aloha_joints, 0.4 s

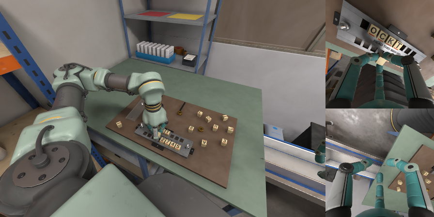R joints 107 43 -96 106 -114 113 112, 474 -213 1083, 0 0 -100, -5 100 0, 38, tips 0 -27 147, 23 14 147, -23 14 147. L joints 82 67 -82 137 -127 108 15, 339 282 973, 1 -5 -100, 94 -33 3, 18, tips 0 17 146, 10 -6 146, -19 -12 147. Torso joints 398. Base. Head 38 43. Camera 90 52 1437, 57 45 -69, 62 -79 0
[1.424, 1.177, -1.440, 2.393, -2.215, 1.889, 0.269, 0.13, 0.000, 0.017, 0.146, 0.010, -0.006, 0.146, -0.019, -0.012, 0.147, 1.867, 0.757, -1.669, 1.851, -1.985, 1.970, 1.960, 0.27, 0.000, -0.027, 0.147, 0.023, 0.014, 0.147, -0.023, 0.014, 0.147, 0.398, 0.000, 0.000, 0.000, 0.665, 0.753]

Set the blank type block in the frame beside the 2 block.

[1.390, 1.175, -1.454, 2.394, -2.246, 1.863, 0.285, 0.02, 0.000, 0.014, 0.145, 0.007, -0.004, 0.144, -0.014, -0.008, 0.145, 1.868, 0.758, -1.669, 1.854, -1.985, 1.970, 1.962, 0.27, 0.000, -0.027, 0.147, 0.023, 0.014, 0.147, -0.023, 0.014, 0.147, 0.398, 0.000, 0.000, 0.000, 0.665, 0.753]
